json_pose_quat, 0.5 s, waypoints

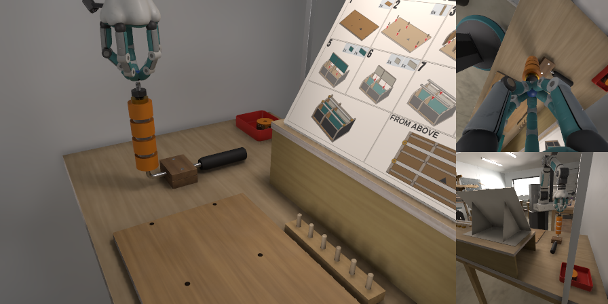R 564 -114 255, 0 0 -100, 41 -91 0, 11, tips 0 -13 145, 13 -4 145, 8 11 145, -8 11 145, -13 -4 144. Base. Camera -80 -498 455, 85 27 -45, 30 -96 0
{"arm": {"position": [0.564, -0.114, 0.255], "rotation": [0.002, -0.978, -0.209, 0.001], "gripper": 0.011, "thumb": [0.000, -0.013, 0.145], "index": [0.013, -0.004, 0.145], "middle": [0.008, 0.011, 0.145], "ring": [-0.008, 0.011, 0.145], "little": [-0.013, -0.004, 0.144]}, "base": [0.000, 0.000, 0.000]}

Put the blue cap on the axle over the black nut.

{"arm": {"position": [0.563, -0.114, 0.248], "gripper": 0.013, "thumb": [0.000, 0.009, 0.129], "index": [-0.017, 0.006, 0.120], "middle": [-0.011, -0.015, 0.120], "ring": [0.010, -0.014, 0.121], "little": [0.017, 0.004, 0.121]}}
